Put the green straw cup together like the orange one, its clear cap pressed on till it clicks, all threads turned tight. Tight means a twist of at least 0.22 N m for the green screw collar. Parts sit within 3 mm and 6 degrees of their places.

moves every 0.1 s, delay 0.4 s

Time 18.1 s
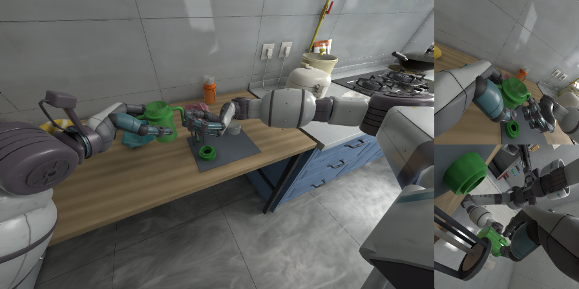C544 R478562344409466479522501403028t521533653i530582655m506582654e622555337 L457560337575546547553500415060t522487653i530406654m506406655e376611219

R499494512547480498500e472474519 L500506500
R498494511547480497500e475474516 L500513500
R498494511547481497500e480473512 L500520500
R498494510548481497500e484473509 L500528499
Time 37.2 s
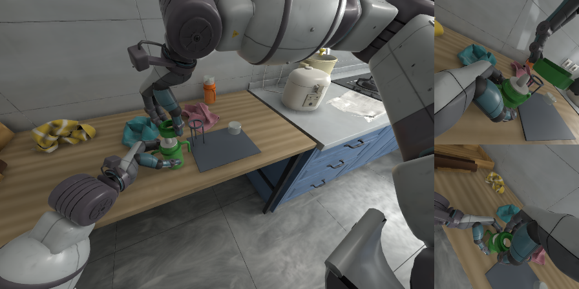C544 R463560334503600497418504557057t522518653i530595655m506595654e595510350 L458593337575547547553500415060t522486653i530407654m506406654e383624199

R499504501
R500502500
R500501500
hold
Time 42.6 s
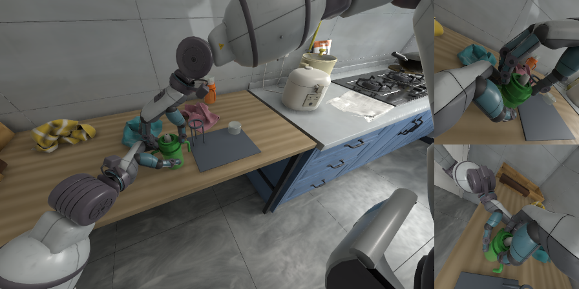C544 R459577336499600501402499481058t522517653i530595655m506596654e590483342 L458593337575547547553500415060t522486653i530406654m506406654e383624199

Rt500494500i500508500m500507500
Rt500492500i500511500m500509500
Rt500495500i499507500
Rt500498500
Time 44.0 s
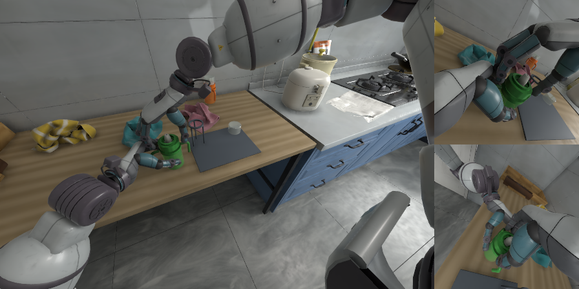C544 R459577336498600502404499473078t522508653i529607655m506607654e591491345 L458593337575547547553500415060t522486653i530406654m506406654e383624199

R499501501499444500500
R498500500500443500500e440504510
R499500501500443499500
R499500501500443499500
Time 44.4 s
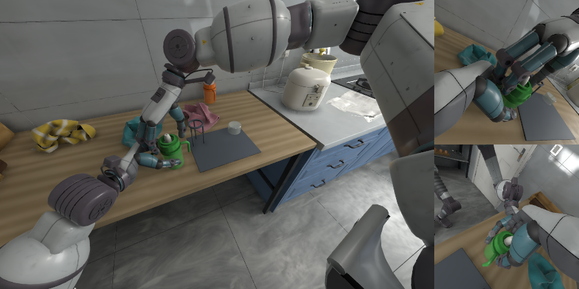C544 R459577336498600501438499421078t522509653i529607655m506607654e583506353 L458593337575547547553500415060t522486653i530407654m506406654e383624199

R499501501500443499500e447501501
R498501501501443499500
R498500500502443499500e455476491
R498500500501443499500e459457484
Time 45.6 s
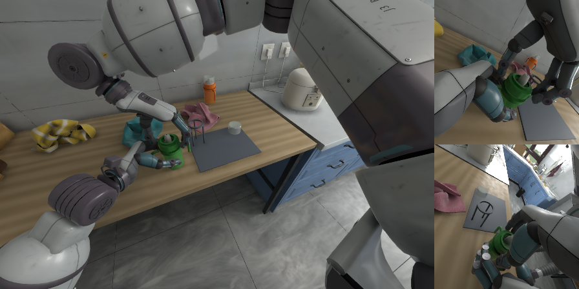C544 R459578337500600497600500501078t522509653i529607655m506607654e535492350 L458593337575547547553500415060t522486653i530407654m506406654e383624199

R500499499500443501500
R500500499500447501500
R500500499500457502500e549520507
R500500500500470502500t500503500i500498500m500497500e539527508
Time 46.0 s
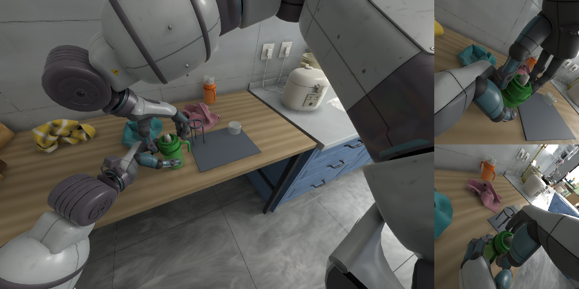C544 R458577337502600499571500571078t522509653i529607655m506607654e541488350 L458593337575547547553500415060t522486653i530407654m506406654e383624199

R500500501500485501500t500505500i500496500m500495500
R500500501500495501500m500495500
Rt500504500i500496500m500495500
Rt500504500i500496500m500495500
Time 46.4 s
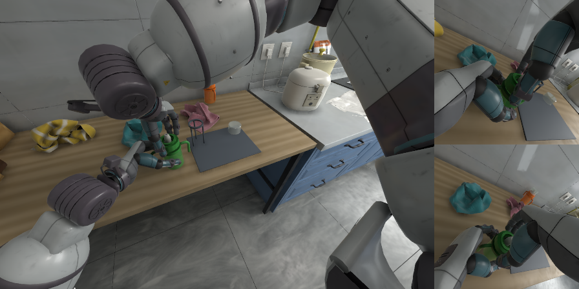C544 R458577336503600501497499600078t522509653i529607655m506607654e559492352 L457593337574547547553500415060t522486653i530407654m506406654e383624199

Ri500495500m500495500
Rt499504500i500495500m500495500
Rt499499500i500495500m500495500
Ri500495500m499500500
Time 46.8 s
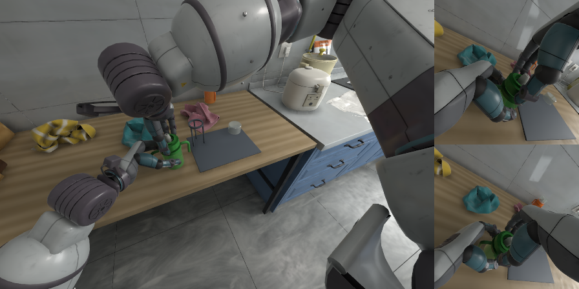C544 R458577337502600501484499599069t522513653i529604655m506602654e565497353 L458593337574547547553500415060t522486653i530407654m506406654e383624199

Rt500506499m500498499
Rt501517498i500492499m500496499
Rt502525496i500487497m501492498
Ri500486498
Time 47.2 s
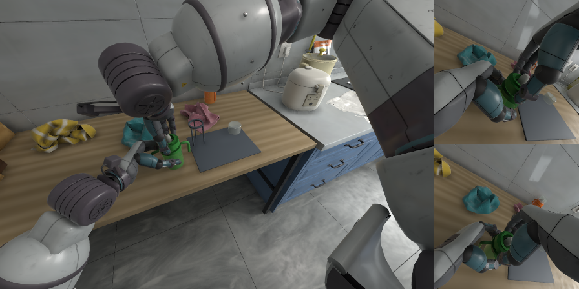C544 R458577337502600501484499599061t521515653i529597655m506596655e565497353 L458593337574547547553500415060t522486653i530407654m506406654e383624199

Rt501525496i500484497m500490498
R499500500 Lt501457490m501516496
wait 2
R500500500500511500500
R500500500500523500500
R499501501500538499500
R499501501500549499500e450497499
R500500501500555499500e448482491
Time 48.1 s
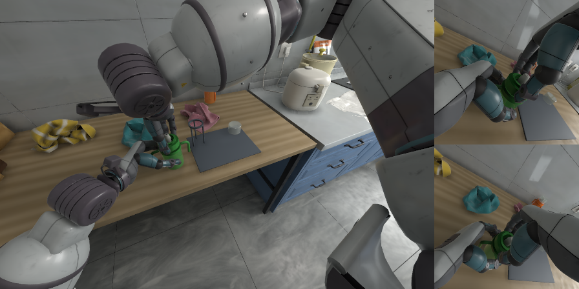C544 R458577336502600501484499599057t521518653i530596654m505595654e565497353 L457593337574547547553500415060t522486653i530407654m507406654e383624199

R500500501500556499500e454481489
R500500500500556498500e459477486
R500500500500556498500e469486490
R501500501500557498500
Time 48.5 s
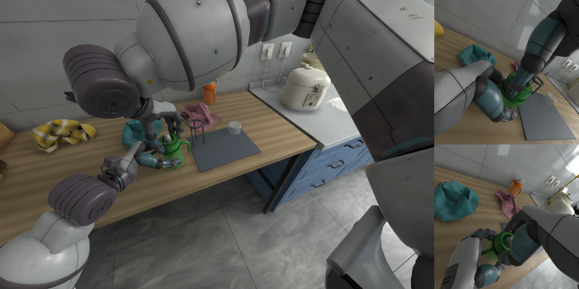C544 R458577337501600500530500595057t521518653i530596654m505595654e551496354 L458593337574547547553500415060t522486653i530407654m507406654e383624199

R501500501500557499500t503525496e491506501
R502500501499556499500
R501500500499556499500
R501500500499556499500
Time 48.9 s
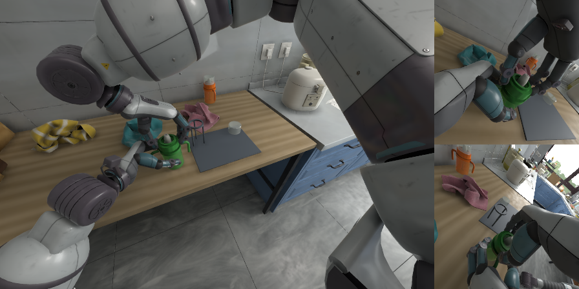C544 R459578337501600499592500539057t521518653i530596654m505595654e536489349 L457593337574547547553500415060t522486653i530407654m507406654e383624199

R501500500499556499500
R502500500499556499500
R501500500499557500500e543513508
R501499500499557500500e551514507
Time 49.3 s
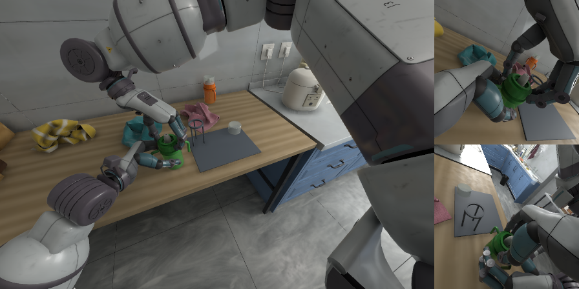C544 R459578337500600498593500463057t522518653i530596654m505595654e536492350 L457593337575547547553500415060t522486653i530407654m507406654e383624199

R501499499499557500500e555515505
R501499499499557500500e561513501
R501500499499556501500e562517499
R501500499499556501500
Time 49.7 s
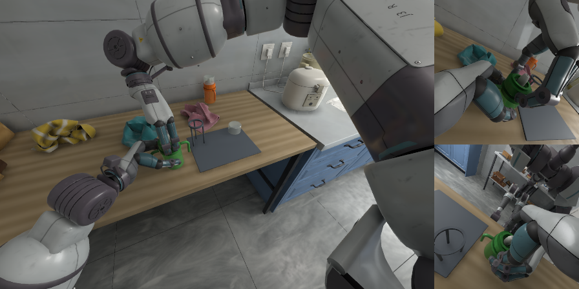C544 R459578337499600500541500409057t522518653i530596654m505595654e548495353 L457593337575547547553500415060t522486653i530406655m507405654e383624199

R500499500499556501500
R500499499499553501500
R499499499500550502500e534469478
R500499500500543502500e523466478
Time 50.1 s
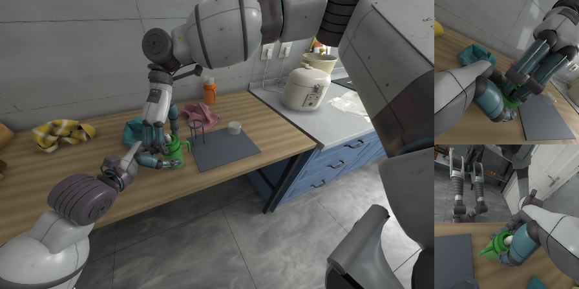C544 R459578336499600501465501406057t522518653i530596654m505595654e570500354 L458593337575547547553500415060t522486653i530406655m507405654e383624199

R499499500500534501500t507525496i498485498m501490498e515475484
R499499501500522501500t511525497e510488491 Lt504459491i499528493
Rt515525497
Rt517525497
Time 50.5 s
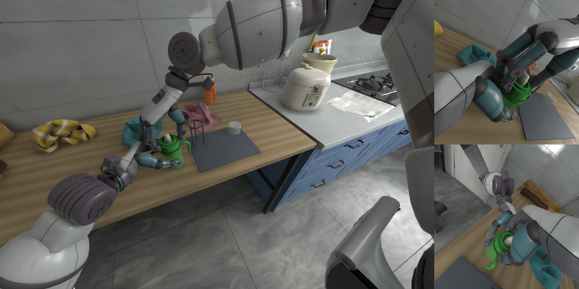C544 R459578336499600501413500451057t517518653i531595654m506596654e587494348 L457593337575547546552500415060t521485653i530406655m507405655e382624199

hold
Rt519526497m499489498
Rt513518499i498490499m499492499
R500500501500504500500t503505500i499497500m500498500
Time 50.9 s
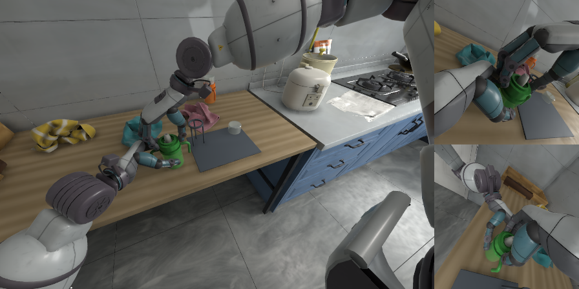C544 R459578336498600501404499473057t512518652i531595655m507596655e591488344 L458593337576547545551500414060t520484653i530405655m507404655e382623199

Rt499500500i500500499m500501500 Lt506459491m500519494
Rt500499500i500501500
Rm500501500
Rt502499500i500501500
Rt501497500i500503500m500503500
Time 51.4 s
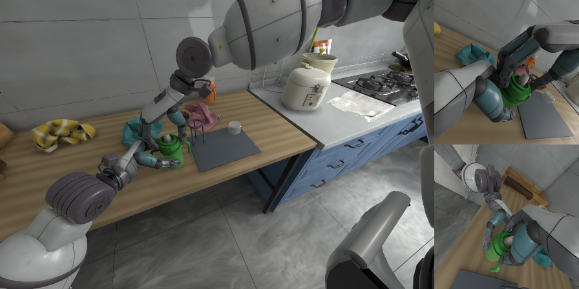C544 R459578336498600501404498473058t513517653i531595655m507597655e591488344 L458593337576547545551500414060t520485653i530405655m507404655e381623199

Rt504494500i499508500m500507499
Rt506492500i499510500m499509499
Rt507495501i499507500m499506500
R500500500i499503500
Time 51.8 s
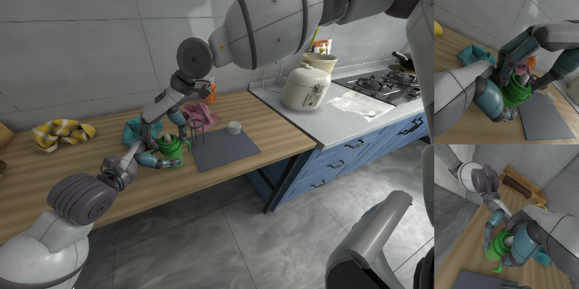C544 R459578336498600501403498475062t512516652i532597655m507599655e591487343 L458593337575548547553501415060t523485653i530406655m507405655e382624199

hold
R500499500t502501500
R500494500e503504501
R501486500t501498500i500503500m500502500e507506500
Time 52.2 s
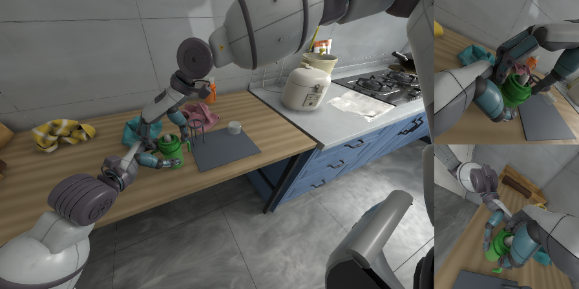C544 R459578336498600501403499476078t518508653i531607655m506607654e591486343 L458593337574548547553501415059t523485653i530406655m507405654e383624199

R504474503501500500500m500503500e515512500
R510464507502501500500t500497500e524517498
R521459514504502501500e535526496
R533461520506502501500e544536494
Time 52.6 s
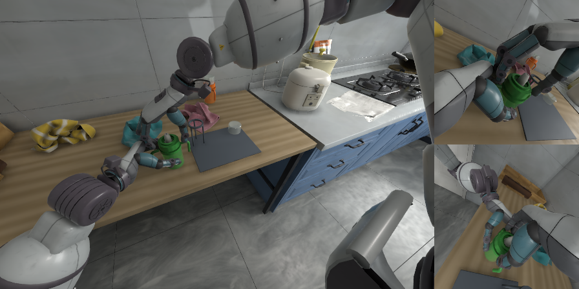C544 R459577336498600501403499476078t521509653i530607655m506608655e591487343 L458593337574547547553501415059t523485653i530406655m507405654e383624199

R544468528509503502500e550544490
R551479533510504502500e551552487
R554494536511505501500e550555484
R555507537511505501500e546550479
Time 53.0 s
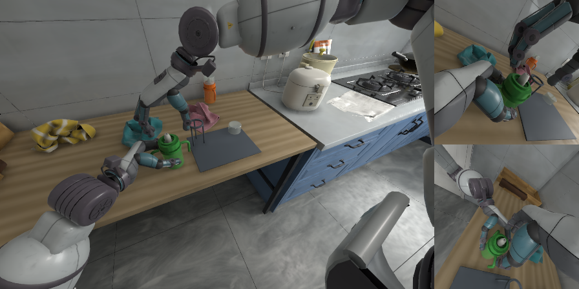C544 R462566338498600503403499476083t521506653i530610655m506610655e601493342 L458593337574547547553501415059t524485653i530406655m507405654e383624199

R554520536511505501500
R552530534511504501500
R548538531511504500500
R544545529510504500500
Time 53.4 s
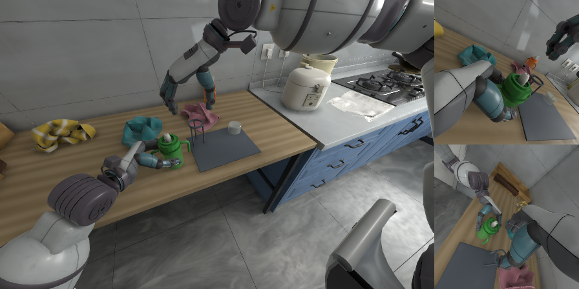C544 R482554351495598518402498482084t521506653i530610655m506610655e621513337 L457593337574548547553501415059t523485653i530406655m507405654e383624199

R538549525508504500500
R533549521507503500500 Lt501458490m500517495
R524541515506502500500
R516530510504501500500
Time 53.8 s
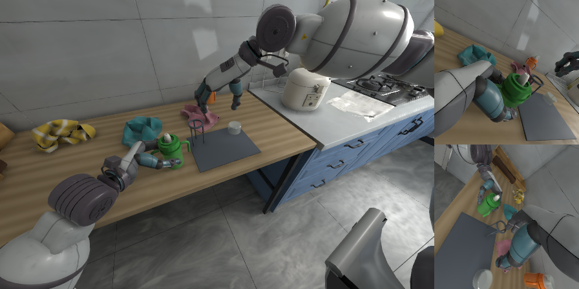C544 R500563364495595531401499487084t521506653i530610655m506610655e638528325 L457593337574548547553501415059t524485653i530406655m507405654e383624199

R508517505
R503507503
hold
hold
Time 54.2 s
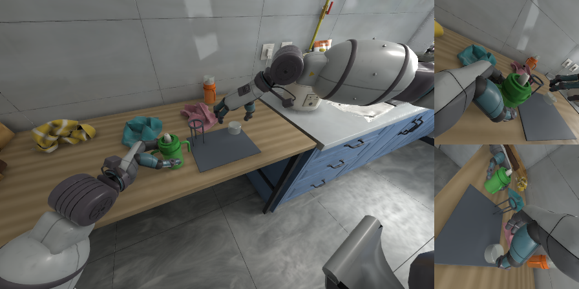C544 R515581374496591541400499492084t521506653i530610655m506610655e648535315 L457593337574548547553501415059t523485653i530406655m507405654e383624199

hold
R502500500501501500500
R503500501
R504500501500501500500
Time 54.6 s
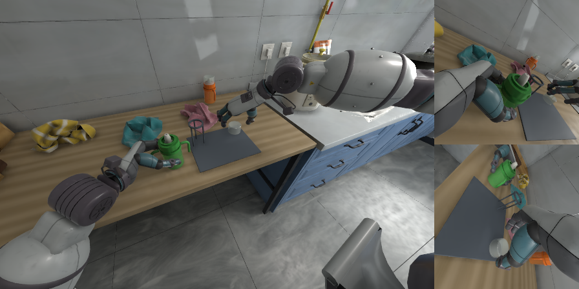C544 R519587377496590543400500493084t521506653i530610655m506610655e649536313 L458593337574547547553501415060t523485653i530406655m507405654e383624199

R504500501
R503500501
hold
hold
hold
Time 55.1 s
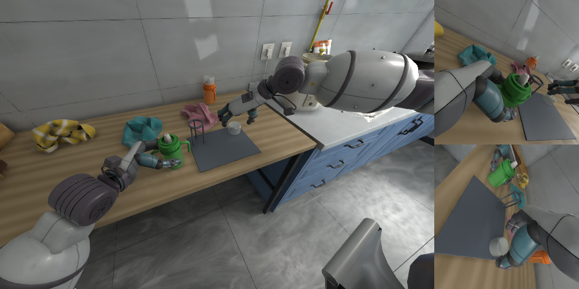C544 R519587377497590544400500494084t521506653i530610655m506610655e650536312 L458593337574547547553501415060t523485653i530406655m507405654e383624199

hold
R498503502
R496507504
R495513507
R495517508
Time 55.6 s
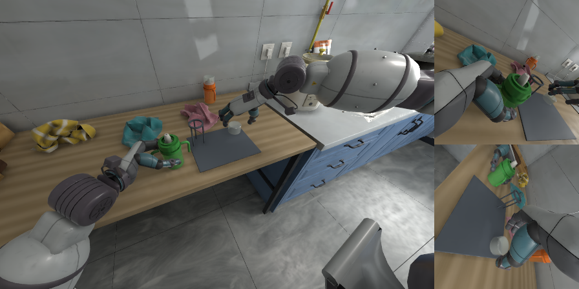C544 R520587377497590544400500494084t521506653i530610655m506610655e650536312 L458593337574547547553501415060t523485653i530406655m507405654e383624199

R496518509
R497517509
R498513507
R499509504
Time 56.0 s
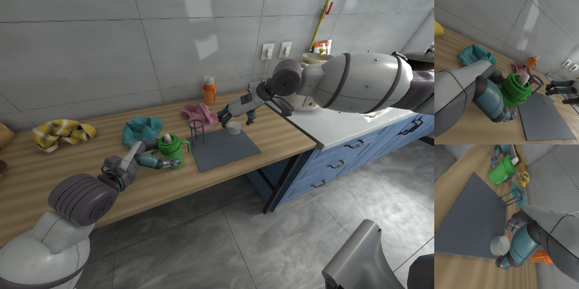C544 R519591379497590544400500494084t521506653i530610655m506610655e649536313 L458593337574547547553501415060t523485653i530406655m507405654e383624199

hold
hold
R500500500
Rt500504500i500497500m500497500
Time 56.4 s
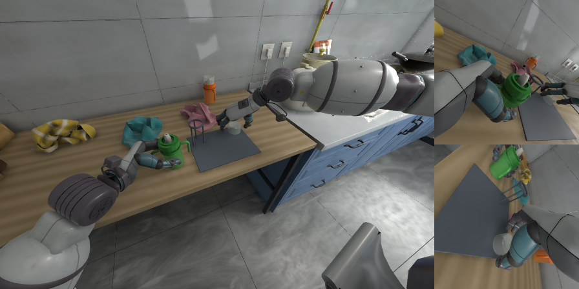C544 R518597382497590544400500494084t521506653i530610655m506610655e647537316 L458593337574548547553501415060t523485653i530406655m507405654e383624199

Rt500505500i500496500m500495500
Rt500505500i500496500
Rt500505500i500496500m500495500
Rt500504500i500495500m500495500
Rt500504500i500495500m500495500
Rt500504500i500495500m500495500
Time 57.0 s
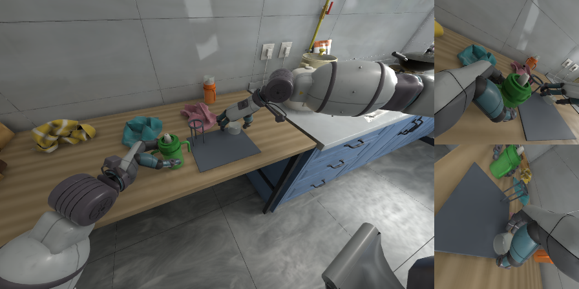C544 R518597382497590544400500494079t521509653i530608655m506608655e647537316 L458593337574547547553501415060t523485653i530406655m507405654e383624199

Rt500504500i500495500m500495500
Rt500504500i500495500m500494500
Rt500504500i500495500m500494500
Rt500504500i500495500m500494500
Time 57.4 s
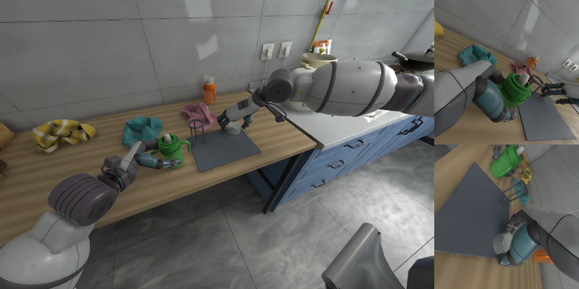C544 R518597382497590544400500494067t521514653i530602655m506601655e647537316 L458593337574547547553501415060t523485653i530406655m507405654e383624199

Rt500504500i500495500m500494500
Rt500499500i500494500m500500499
Rt500507499i500496499m500497499
Rt502524496i500487497m500492497
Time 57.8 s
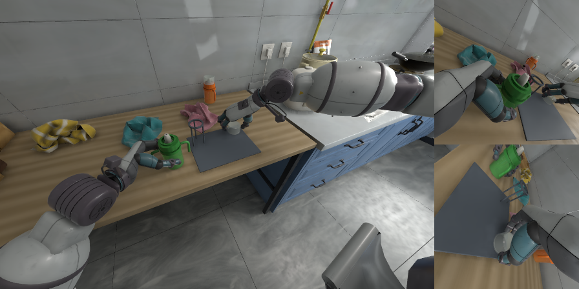C544 R518597382497590544400500494056t521519653i530595655m506594655e647537316 L458593337574547547553501415060t523485653i530406655m507405654e383624199

Rt503539491i500479495m500487497
Rt504541489i499475494m500486496
Rt503541489i499473493m500484496
hold
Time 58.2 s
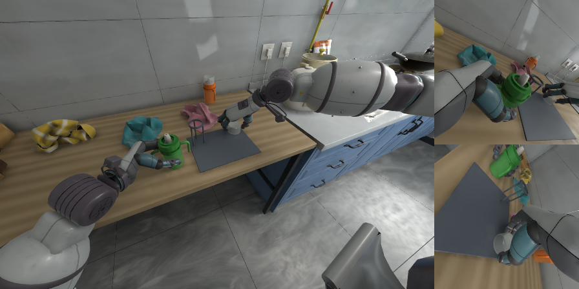C544 R518597382497590544400500494053t521519653i530592655m506592654e647537316 L458593337574547547553501415060t523485653i530406655m507405654e383624199

hold
Rt504540488
hold
R500495500
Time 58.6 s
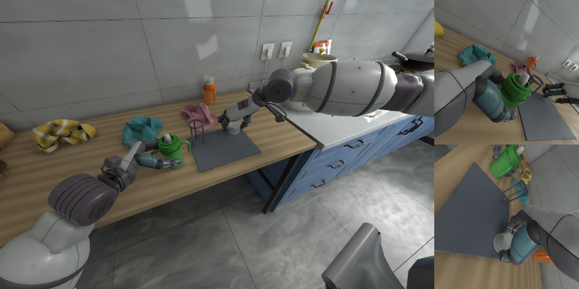C544 R518597382497590544400500494047t521523653i529590654m506590654e647537316 L458593337574547547553501415060t523485653i530406655m507405654e383624199

R499487500
R496475497500499500500
R491466492500498500500
R480461484500495500500e492490509 Le500500501
R470460476500492500500
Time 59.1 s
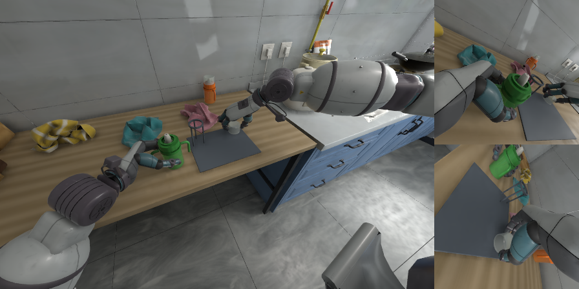C544 R518596382497590544400500494046t521523653i529590654m506590654e647537316 L458593337574547547553501415060t523485653i530406655m507405654e383624199

R459460468500489500500
R453463462500487500500
R452470460499487500500e471481527
R451472460499487500500e466478529
